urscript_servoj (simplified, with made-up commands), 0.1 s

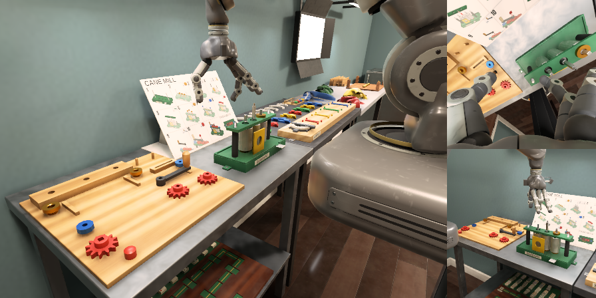R joints -13 30 -36 96 0 71 75, 600 -143 228, 0 -1 -100, -56 -83 1, 89, tips 0 -64 176, 30 125 157, 0 48 178, -30 124 157. Torso joints 761. Base. Camera 26 496 384, 61 -70 -37, -75 -66 0
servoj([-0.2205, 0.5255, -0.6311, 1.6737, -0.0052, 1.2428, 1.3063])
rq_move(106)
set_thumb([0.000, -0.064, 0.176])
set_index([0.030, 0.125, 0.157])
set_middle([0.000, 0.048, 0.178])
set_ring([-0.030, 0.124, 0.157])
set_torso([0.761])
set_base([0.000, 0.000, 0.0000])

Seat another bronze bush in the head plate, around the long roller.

servoj([-0.2942, 0.5434, -0.6128, 1.6629, 0.0127, 1.2310, 1.3882])
rq_move(138)
set_thumb([0.000, -0.054, 0.176])
set_index([0.030, 0.125, 0.156])
set_middle([0.000, 0.036, 0.178])
